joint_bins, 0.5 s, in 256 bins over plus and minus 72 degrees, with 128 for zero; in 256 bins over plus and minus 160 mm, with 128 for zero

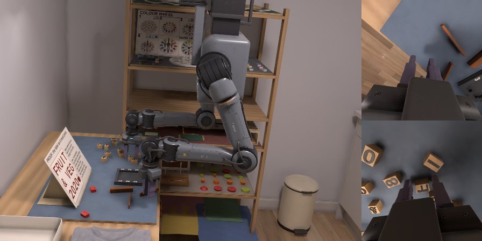R joints -8 1 -5 100 3 -92 95, 386 -223 35, 0 0 -100, -100 6 0, 42. L joints -30 5 -8 125 4 -94 44, 256 218 82, 0 0 -100, 63 -78 0, 26. Torso joints 641. Base. Camera 158 1669 920, -1 -94 -33, -100 -2 8

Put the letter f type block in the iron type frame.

128 128 128 128 129 128 128 46 128 128 128 128 128 128 128 70 128 128 128 128
